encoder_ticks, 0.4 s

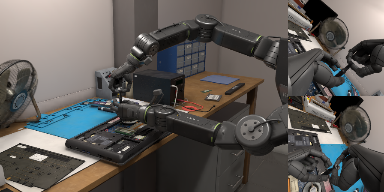R joints 115 41 -123 81 86 -46 45, 664 -244 140, 3 3 -100, 100 1 3, 3, tips 14 28 90, 15 48 91, 5 38 53, -9 36 47, -18 35 43. L joints 55 -12 -57 48 -45 -9 174, 662 -235 110, 23 -97 1, -97 -23 0, 23, tips 13 -22 105, 20 -57 106, 5 -57 105, -8 -34 55, -18 -33 50. Torso joints 565. Camera 730 846 450, -14 -95 -28, -99 14 0
3358,2512,651,2967,3028,1522,2555,3,14,28,90,15,48,91,5,38,53,-9,36,47,-18,35,43,2669,1912,1397,2597,1532,1947,4022,23,13,-22,105,20,-57,106,5,-57,105,-8,-34,55,-18,-33,50,565

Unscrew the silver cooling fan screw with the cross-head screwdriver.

3352,2388,641,2927,2901,1236,3095,0,16,41,84,18,35,84,5,38,53,-9,36,47,-18,34,43,2671,1913,1394,2598,1536,1945,4022,23,13,-22,105,20,-57,106,5,-56,105,-8,-35,55,-18,-33,50,564
